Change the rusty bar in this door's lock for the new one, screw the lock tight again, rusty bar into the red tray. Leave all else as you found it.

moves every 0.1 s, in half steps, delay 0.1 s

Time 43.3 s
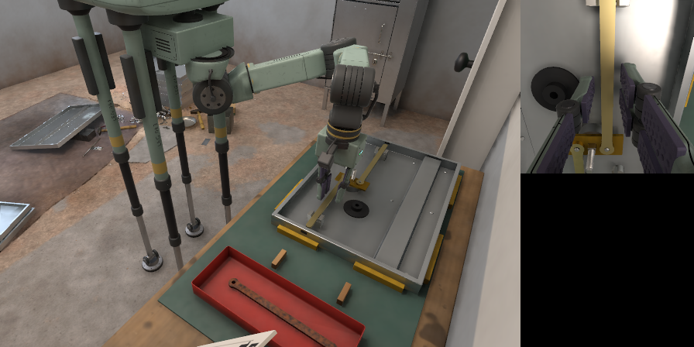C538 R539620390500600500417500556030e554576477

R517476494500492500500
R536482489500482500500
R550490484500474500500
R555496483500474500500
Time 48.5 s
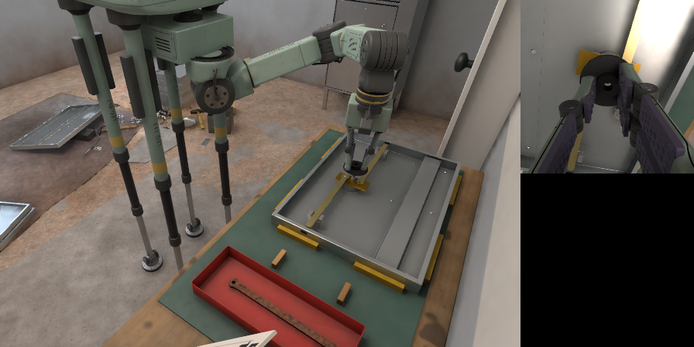C538 R555611405500600500406500534021e551571492

R500510500
R500512500
R500512500
R500512500
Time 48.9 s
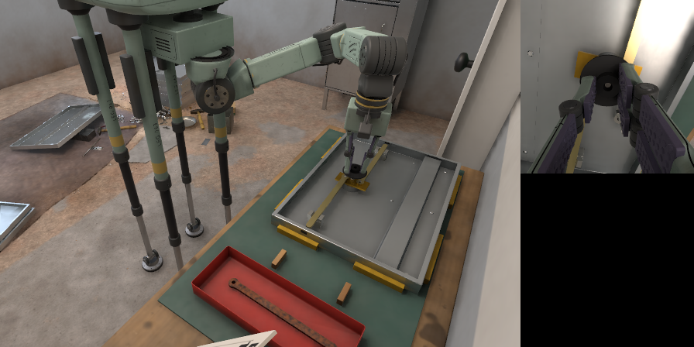C538 R555613405500600500406500534021e551572492

R500510500
R500510500
R500510500
R500512500
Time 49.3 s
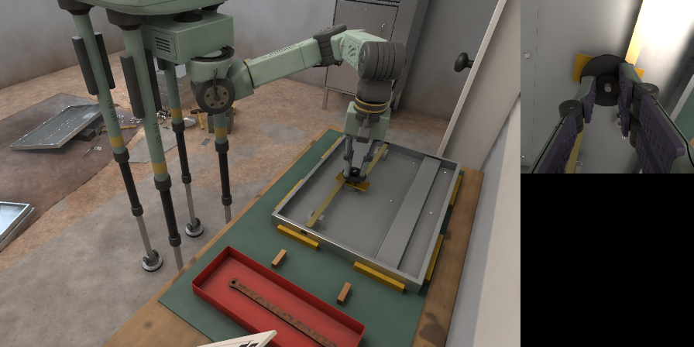C538 R555615404500600500406500534021e551573493

R500512502
R500510502500500500512
R500506500
hold
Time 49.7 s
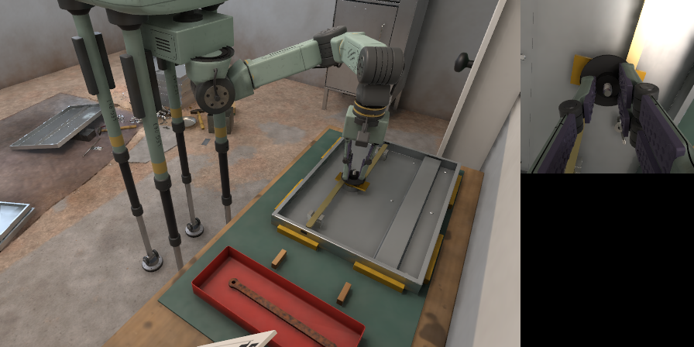C538 R555618405500600500406500534023e551574493

hold
hold
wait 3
R500488500
R500476500
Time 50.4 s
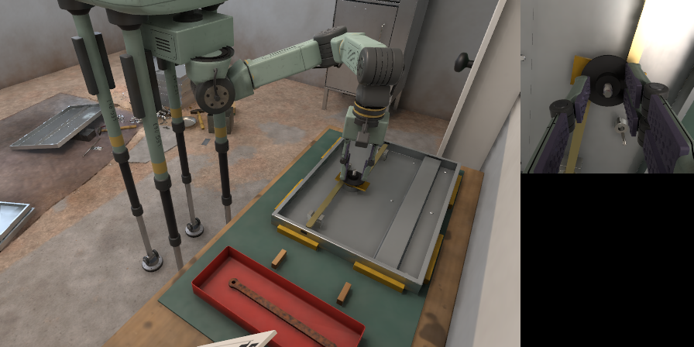C538 R555618405500600500406500534034e551574493

R500466502
R501464508500498500500
R504468531500490500500
R505480555500480500500
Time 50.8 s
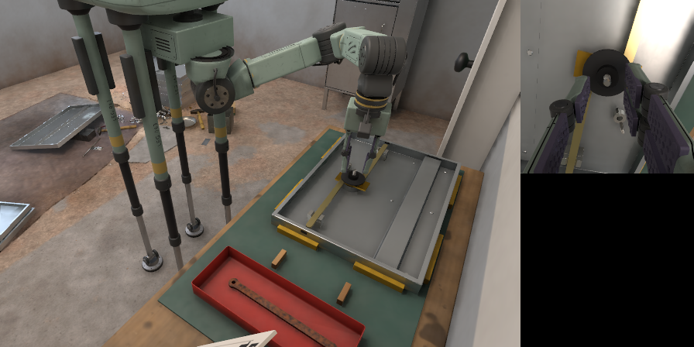C538 R555612405500600500406500534034e551572493

R506494573500474500500
R510506578500472500500
R508522564500478500500
R505532539500486500500
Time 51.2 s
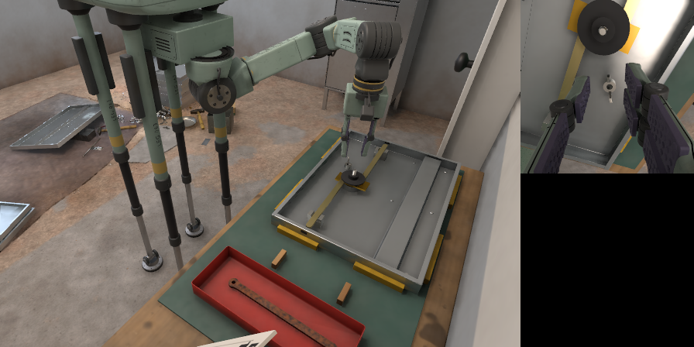C538 R557610420501600499401501516034e545572509

R502532518502492500500
R501522506
hold
R500504500
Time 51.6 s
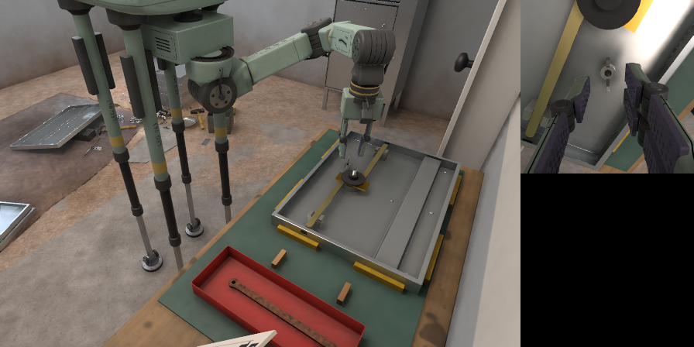C538 R557616424501600500401501511034e545574511

hold
hold
R500510500
R500522500
R500534500
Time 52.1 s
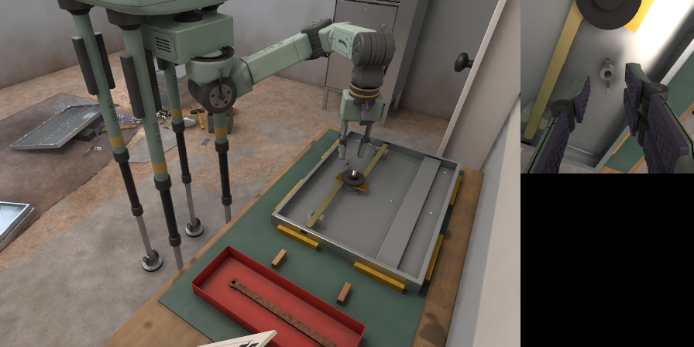C538 R557616424501600500401500511034e545574511

R500538500
R500532502500502502500
R502522502
R502510500
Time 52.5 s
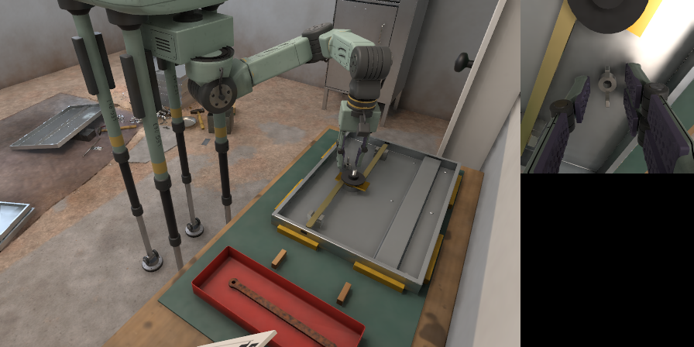C538 R557624424500600500401500512034e546578512

hold
hold
R500500500500500500467
hold
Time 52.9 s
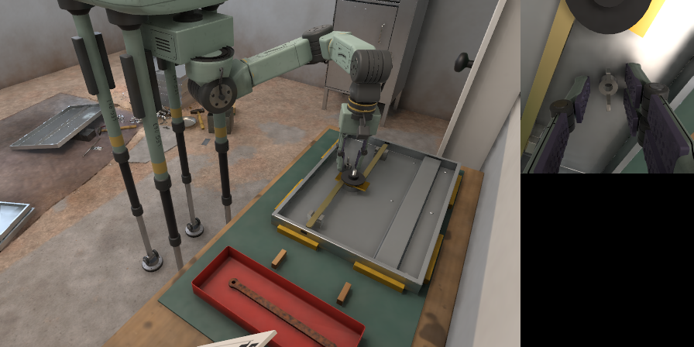C538 R557625424500600500401500512033e546578512

hold
hold
hold
hold
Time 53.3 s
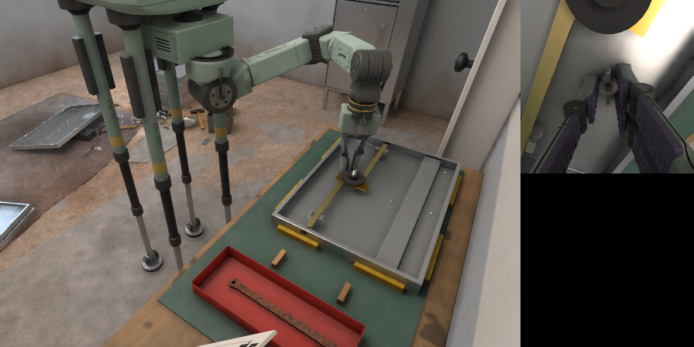C538 R557625424500600500401500512016e546578512

hold
hold
hold
hold
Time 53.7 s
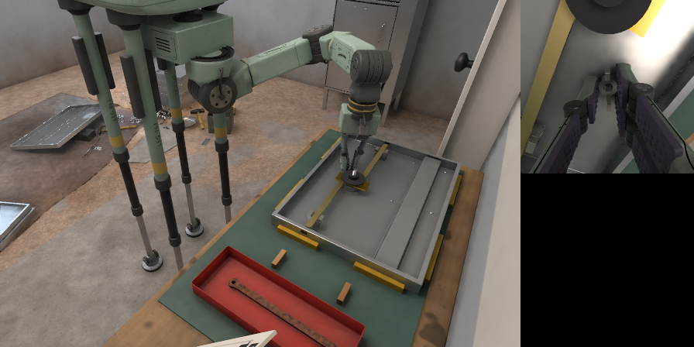C538 R557625424500600500401500512015e546578512

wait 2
R500488500
R500474500
R500450500
R499434496
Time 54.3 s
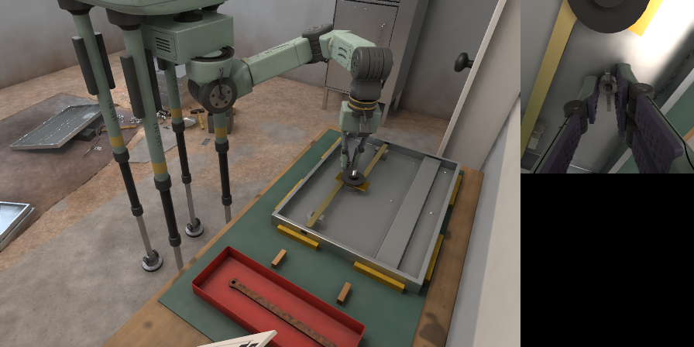C538 R557622424500600500401500512015e545577512

R496434481
R495448463
R494468441
R492486426500498498500
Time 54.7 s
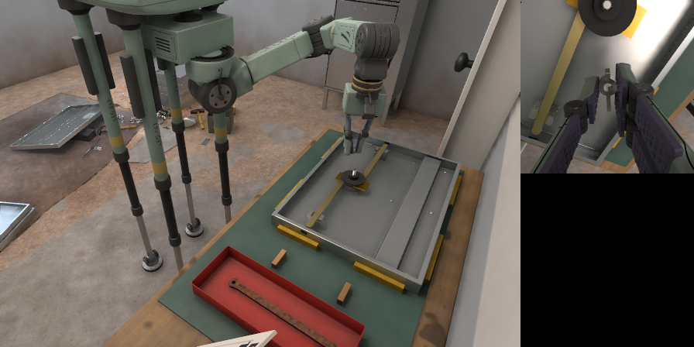C538 R557609419499600500401499512015e546569504

R493500430
R495508445
R497510465
R498512484498500500500
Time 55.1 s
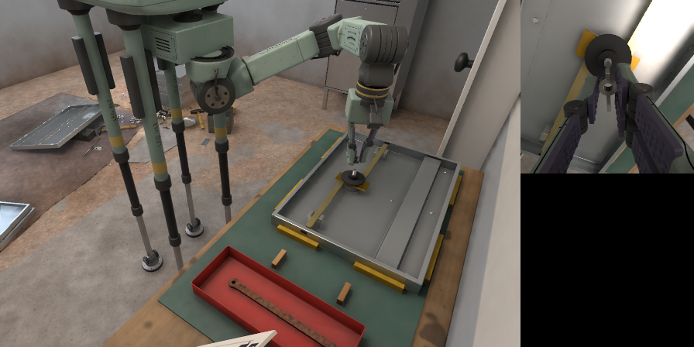C538 R555609406500600501401500511015e549568493

R499508494
hold
hold
hold
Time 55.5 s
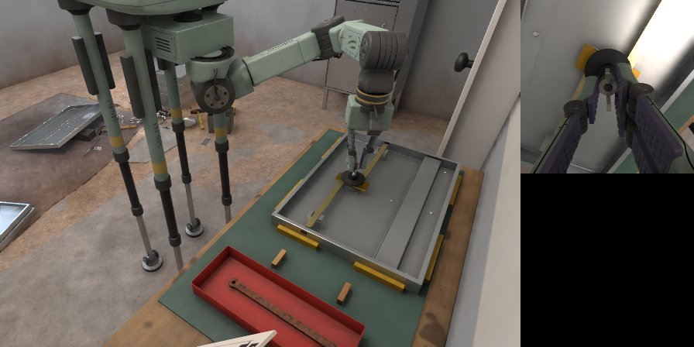C538 R555611405500600500401500511015e549568493

hold
R500504500
R500508500
R502510500
R502508502
R500508502
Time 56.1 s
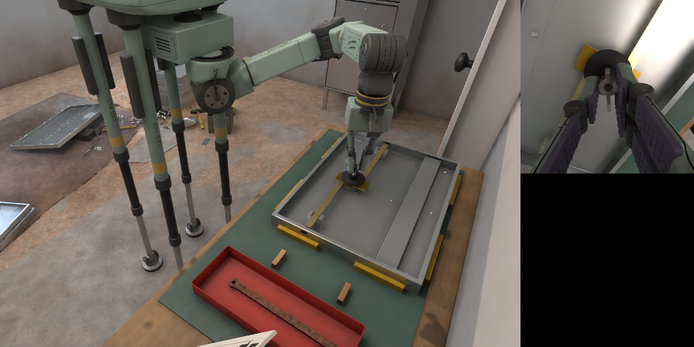C538 R555612405500600500401500511015e550569493

R500510500
R500510498
R500508500
hold
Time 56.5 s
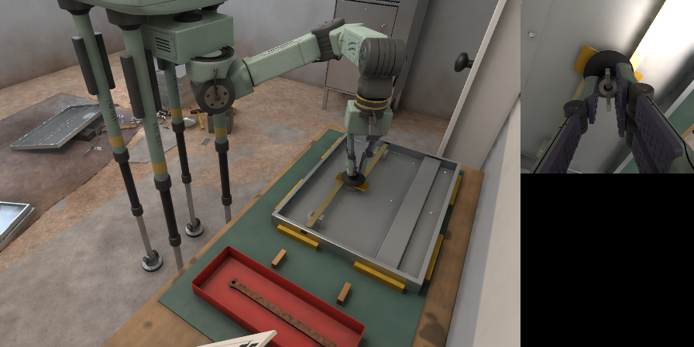C538 R555614405500600500401500511015e550570493

hold
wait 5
R500500502500504500500
R500502502500514500500
R500502502500550500500
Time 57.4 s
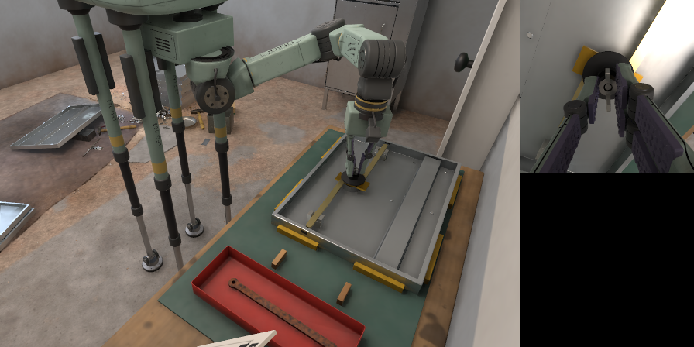C538 R555614405500600500401500513015e550570493

R500502500500588500500e508524497
R500502500500610500500e502506498
R500502502500614500500
R500502502500614500500e500502500
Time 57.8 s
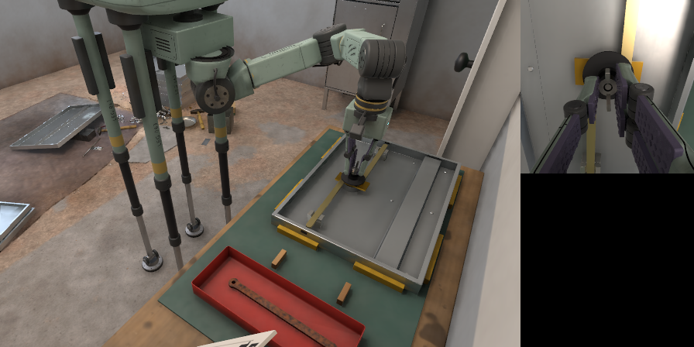C538 R555614405500600500426500567015e551573493

R500502502500608500500e498496502
R500502502500570500500
R500502502500530500500
hold
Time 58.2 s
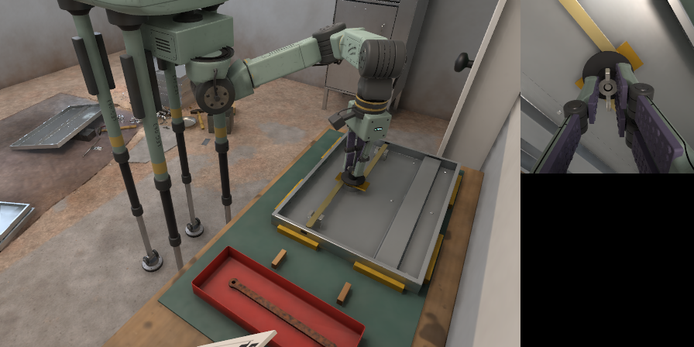C538 R555614404500600500477500597015e551573493

hold
R500500500
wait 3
R500500500500500500511
hold
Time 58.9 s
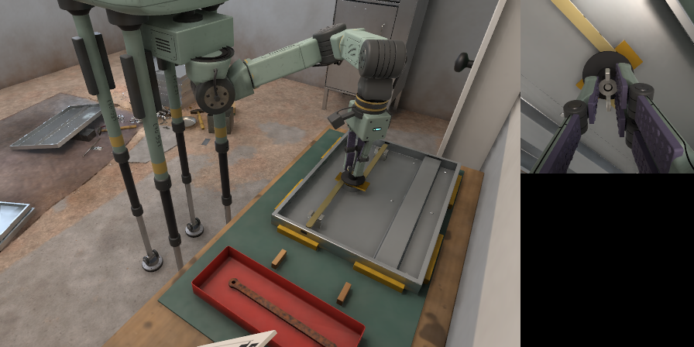C538 R555614404500600500478500598015e551573493

hold
hold
R500498500
R500482502
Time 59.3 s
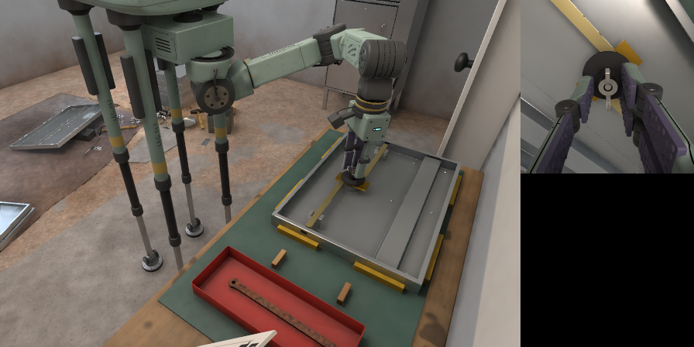C538 R555614404500600500478500598026e551573493

R499460506500500500474
R500460516
R499474526
R500496532
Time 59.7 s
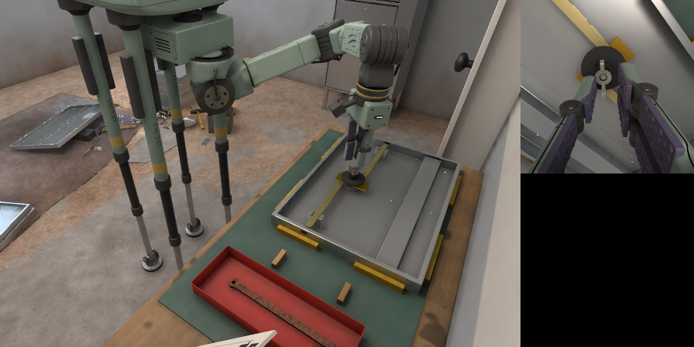C538 R555608407500600499478501598017e550570493

R500510530
R503520521
R509526509
R521522497
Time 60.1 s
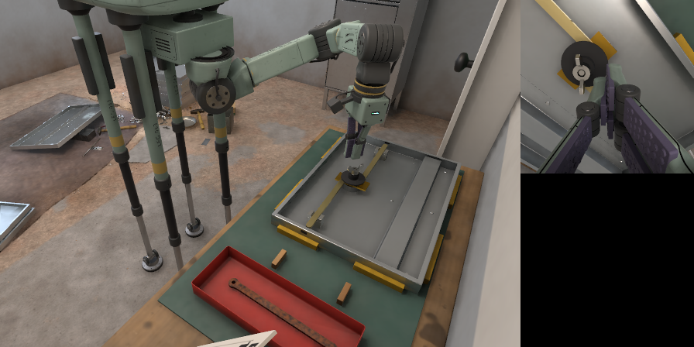C538 R556611412500600499478501598000e549572499

R534512486
R539502477500496500500
R538500471500490498500
R522500458500486498500
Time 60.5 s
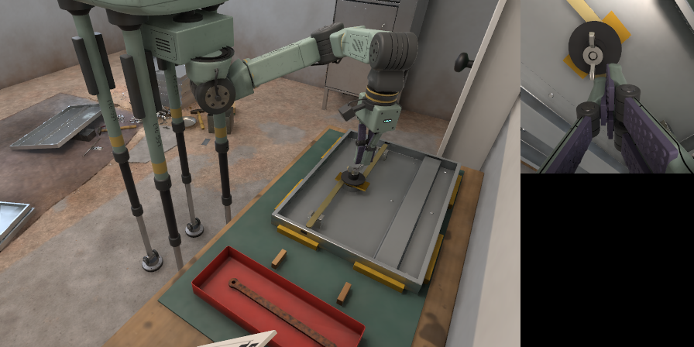C538 R562612409499600500477500597000e550573497

R501500450500486500500
R480500455500486500500
R462500469500486498500
R450500481498486498500
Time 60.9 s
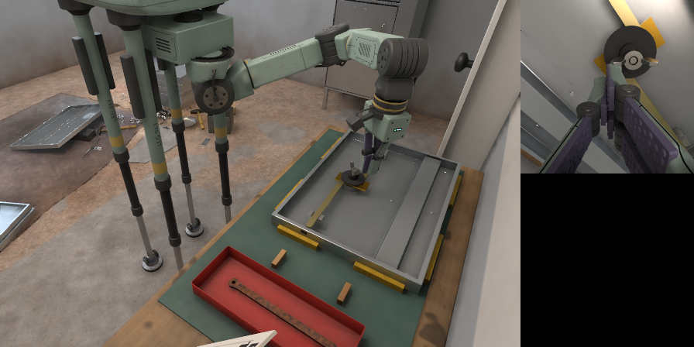C538 R562612400500600501467499594000e552572488

R448500485498486500500
R449500491500484502500
R454500496500484502500
R464500513500486500500
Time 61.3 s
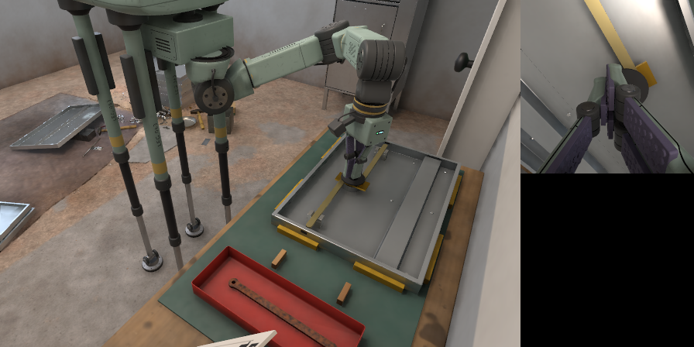C538 R550612397500600500456500590000e551569486

R479500534500486500500
R492500545500486502500
R502500545500486502500
R509500538500486500500
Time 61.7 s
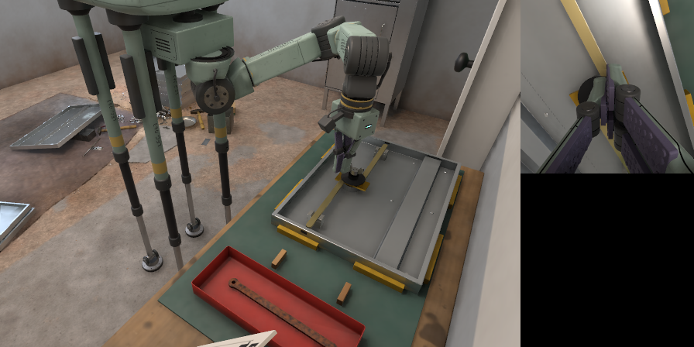C538 R548612405500600499448501585000e549568494

R513502536502486500500
R522500529502486500500
R531500522500486502500
R538500515500486500500
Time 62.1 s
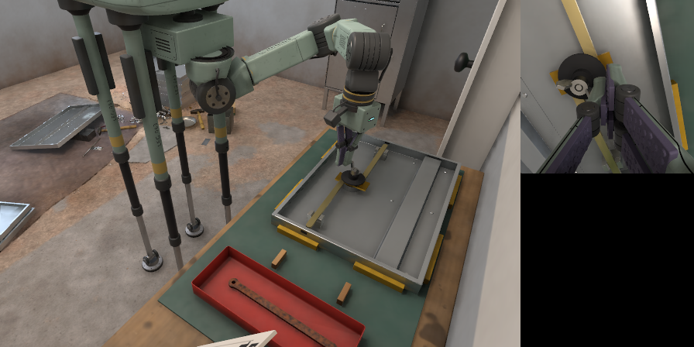C538 R551612410500600500440500580000e548568499

R545502512500484500500
R544500500500486500500
R545500492500486500500
R538500473500486498500
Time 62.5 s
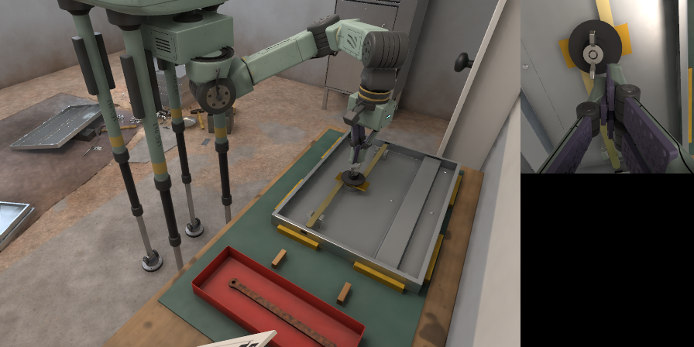C538 R560612412499600500432500574000e548569500

R526502455500486498500
R505500450500486498500
R481500457500486500500
R465500463498486500500
